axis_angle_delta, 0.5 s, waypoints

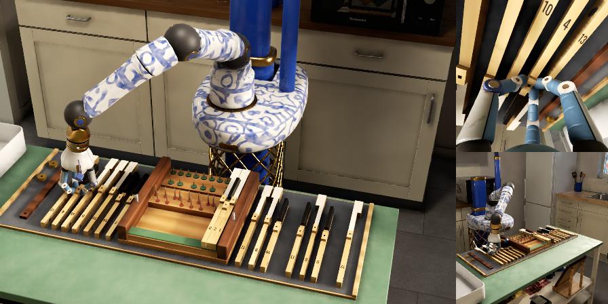R 518 -321 38, 0 -15 -99, -1 -99 15, 8, tips 0 -16 146, 7 7 143, -6 7 143. Base. Camera 1909 507 1197, -80 -23 -55, -27 96 1

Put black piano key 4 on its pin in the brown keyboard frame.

position: 0.0 0.0 0.9; gripper: 1.1; thumb: 0.0 2.5 -1.5; index: -2.1 -1.5 -1.8; middle: 2.0 -1.5 -1.8
base: 0.0 0.0 0.0
